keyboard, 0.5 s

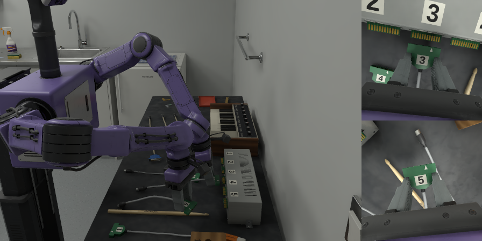R -5 609 851, 8 100 -4, -47 0 -88, 39. L 91 651 1049, 24 97 -2, -8 0 -100, 39. Base. Camera 707, -1 38 93, 100 2 0

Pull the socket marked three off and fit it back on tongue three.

R> x38 L> x39
